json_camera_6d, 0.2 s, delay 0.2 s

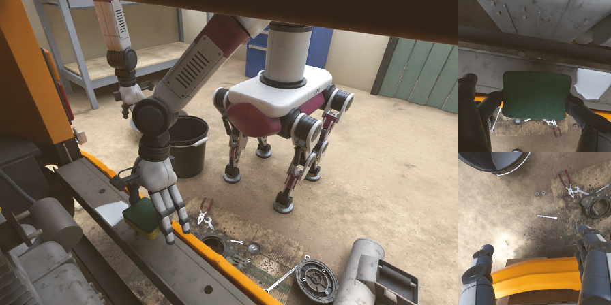R -353 -119 972, -1 82 58, 76 38 -52, 126, tips 0 -75 145, 23 74 147, 0 74 147, -23 74 147. L -177 140 569, -18 91 37, -81 -35 47, 76, tips 0 51 145, 23 -89 139, 0 -43 147, -23 -89 139. Camera 927, 2 -82 -58
{"right": {"position": [-0.353, -0.119, 0.972], "rotation": [0.650, -0.432, 0.626, 0.760, 0.384, -0.524], "gripper": 0.126, "thumb": [0.000, -0.075, 0.145], "index": [0.023, 0.074, 0.147], "middle": [0.000, 0.074, 0.147], "ring": [-0.023, 0.074, 0.147]}, "left": {"position": [-0.177, 0.140, 0.569], "rotation": [-0.561, 0.220, -0.798, -0.809, -0.350, 0.473], "gripper": 0.076, "thumb": [0.000, 0.051, 0.145], "index": [0.023, -0.089, 0.139], "middle": [0.000, -0.043, 0.147], "ring": [-0.023, -0.089, 0.139]}}

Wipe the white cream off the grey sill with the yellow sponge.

{"right": {"position": [-0.354, -0.119, 0.972], "rotation": [0.650, -0.432, 0.626, 0.760, 0.384, -0.524], "gripper": 0.126, "thumb": [0.000, -0.075, 0.145], "index": [0.023, 0.074, 0.147], "middle": [0.000, 0.074, 0.147], "ring": [-0.023, 0.074, 0.147]}, "left": {"position": [-0.229, 0.112, 0.617], "rotation": [-0.609, 0.191, -0.770, -0.770, -0.378, 0.514], "gripper": 0.062, "thumb": [0.000, 0.049, 0.145], "index": [0.023, -0.097, 0.133], "middle": [0.000, -0.038, 0.146], "ring": [-0.023, -0.097, 0.133]}}
